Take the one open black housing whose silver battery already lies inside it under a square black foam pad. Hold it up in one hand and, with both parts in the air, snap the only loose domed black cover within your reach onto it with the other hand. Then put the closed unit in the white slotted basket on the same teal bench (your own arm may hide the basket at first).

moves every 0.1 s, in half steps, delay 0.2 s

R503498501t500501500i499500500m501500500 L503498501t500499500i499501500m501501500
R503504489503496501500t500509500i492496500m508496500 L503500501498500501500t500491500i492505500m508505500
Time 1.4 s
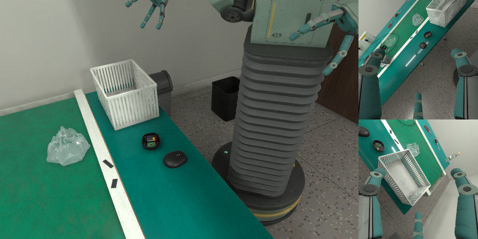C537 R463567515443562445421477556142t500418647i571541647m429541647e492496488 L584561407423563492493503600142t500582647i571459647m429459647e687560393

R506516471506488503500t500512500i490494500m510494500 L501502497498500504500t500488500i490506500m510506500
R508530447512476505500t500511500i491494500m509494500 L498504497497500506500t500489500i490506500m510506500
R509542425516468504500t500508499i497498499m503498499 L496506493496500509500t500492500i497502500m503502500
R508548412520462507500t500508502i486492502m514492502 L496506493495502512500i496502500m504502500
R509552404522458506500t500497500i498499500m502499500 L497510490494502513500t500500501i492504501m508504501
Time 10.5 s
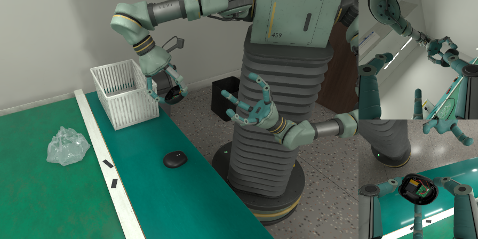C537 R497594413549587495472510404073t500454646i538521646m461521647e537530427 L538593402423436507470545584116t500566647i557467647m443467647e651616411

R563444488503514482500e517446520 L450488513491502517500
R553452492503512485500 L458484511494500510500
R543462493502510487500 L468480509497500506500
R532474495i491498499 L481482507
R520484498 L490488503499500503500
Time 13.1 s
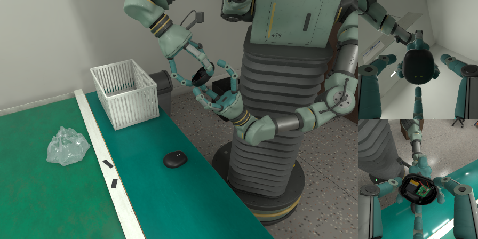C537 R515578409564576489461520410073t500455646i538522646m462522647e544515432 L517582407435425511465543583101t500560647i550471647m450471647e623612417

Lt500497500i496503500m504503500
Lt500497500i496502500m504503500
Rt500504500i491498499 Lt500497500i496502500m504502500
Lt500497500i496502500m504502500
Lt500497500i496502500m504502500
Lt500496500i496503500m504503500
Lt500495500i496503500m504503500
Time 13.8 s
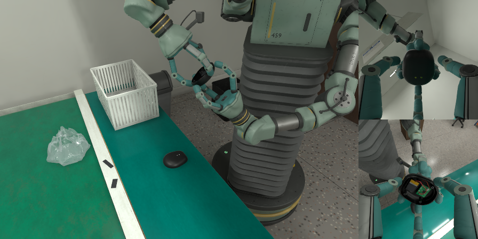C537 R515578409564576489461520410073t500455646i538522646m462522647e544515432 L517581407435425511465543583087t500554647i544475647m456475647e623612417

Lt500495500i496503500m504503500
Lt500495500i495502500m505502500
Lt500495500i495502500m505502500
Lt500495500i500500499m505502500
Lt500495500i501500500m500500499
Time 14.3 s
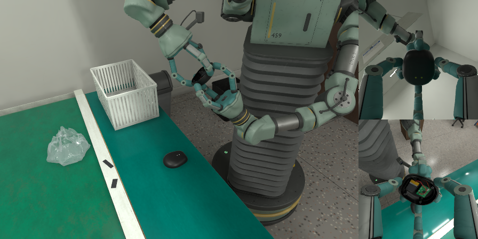C537 R515578409564576489461520410073t500455646i538522646m461522647e544515432 L517581407435425511465543583073t500546647i538478647m463479647e623612417

Lt500495499i492505498m507504498
Lt500483496i476514493m522513493
Rt500502500i496498500m505498499 Lt500472491i463521484m535521484
R501496502t500500499i500500501m501500500 L504498502t500469489i461523481m538522481
R495488503t500498500i501501500m499501500 L508502502i463523481
R483476503t500497500i502502500m498502500 L516508500i465523482
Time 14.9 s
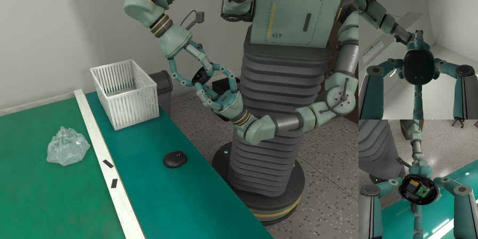C537 R515578409564576489461520410074t500454647i538522647m461522647e544515432 L517582407435425511465543583064t500542646i534479646m467481646e623612416

R462464502500504504500t500496500i503502499m497502500 L530516496
R434456499502506508500t500493500i507504500m493504500 L544522492
R420478487505512513500t500485500i514508500m486508500e438510509 L559528486
R416518471508518518500t500484500i515509500m485509499e444544491 L572532481
R428564457511522523500 L584536476
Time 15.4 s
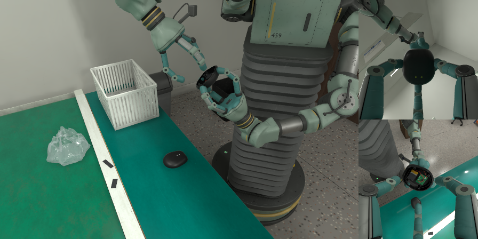C537 R508573409562578489459519411086t500448646i543525647m456525647e540513434 L521585406435425511465543583064t500542646i533479646m467481646e626614416

R444596449512524525500t500495500m494503499 L590536475
R462612448514524527500m498501500 L594536475
R473620451515526529500i501500500 L596534474
R480622458513526530500i501500500 L596532474i465524482
R486618469514528531500e536644467 L594532475
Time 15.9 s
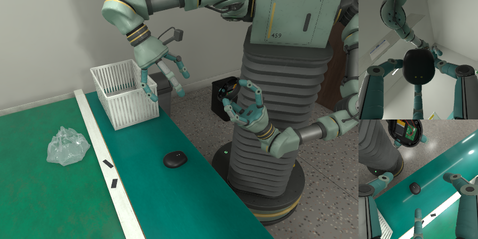C537 R494588400547587488443519420115t500434647i556533647m443533646e533527429 L538592401434425510465543583064t500542646i533479646m467481646e640617414

R492608482515530533500e549632476 L594530475e567502495
R500592496516530535500 L593530473
R506578510516532535500 L591528474
R512568525516530535500e573614499 L588528476
R515572533515530533500 L582526477
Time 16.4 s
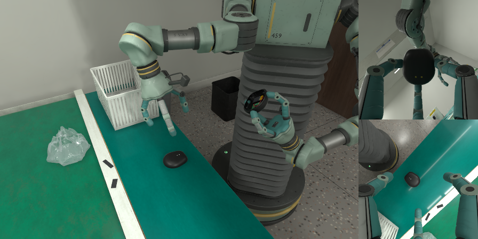C537 R491609395528596490427514433116t500434647i557533647m443533647e542554422 L554598396434425511465543583064t500542646i534479646m467481646e656619413

R516586535515526529500 L576522479
R516598530511522523500 L567520479i466525482m535521482
R511600523507516517500 L560518483
R506592515504510511500 L550514487
R503580510 L544512488
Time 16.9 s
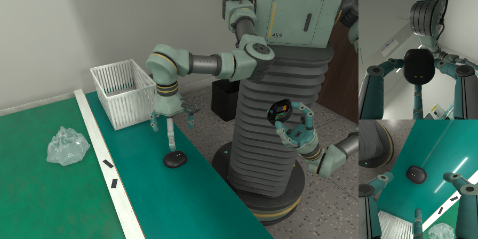C537 R493626400505600497414503450116t500434647i557533647m443533647e556577423 L571604391434425511465543583064t500542646i534479646m467481646e667619414

R501566506502502503500 L536508490
R500552504 L530506492
R500536504 L521504497
hold
hold
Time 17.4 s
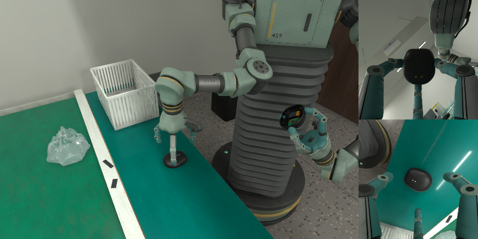C537 R493643402500600500411500454116t500434647i557533647m443533647e559592428 L580607387435425511465543583064t500542646i534480646m468481646e672619414

hold
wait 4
L497496502m534522482
hold
hold
hold
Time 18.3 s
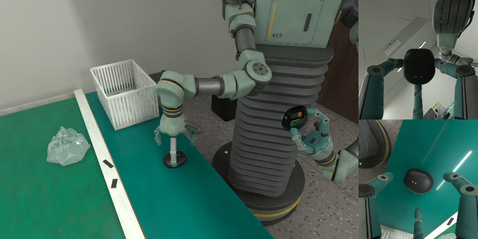C537 R494645402500600500411500454116t500434647i557533647m443533647e559594429 L581608387435425511465543583064t500542646i534480646m468481646e672620415

L499498503
hold
R499498503t500503500i498499500m502499500
R499510503500502500500t500505500i496497500m505497500
R498526504t500505500
R499540505500504500500i496497500m505497500
R500542504t500502500i496498500m505497500
R500538504500502500500i495498500m505497500
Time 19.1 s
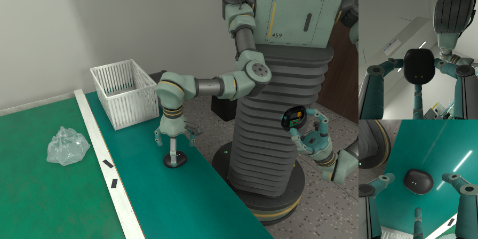C537 R493646402500600500411500454108t500438647i554531647m446531646e558595429 L580608387435425511465543583064t500542646i534480646m468481646e672620415

R499530503t500502500i495498500m505497500
R499520503t500503500i495497500m505497500
Rt500504500i496497500m505497500 Lt500469489i466525482m533522482
Rt500504500i496497500m505497500
Rt500504500i496497500m505497500
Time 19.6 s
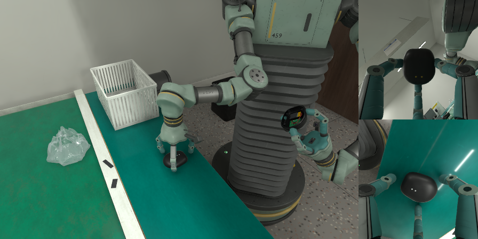C537 R493654402500600500410500455096t500441646i548528647m453527646e557600432 L580608387435425511465543583064t500542646i534480646m468481646e672620415

Rt500504500i495497500m505498500
Rt500504500m504498500
Rt500504500i495498500m504498500
Rt500505500i496498500m504497500
Rt500505500i496498500m504497500
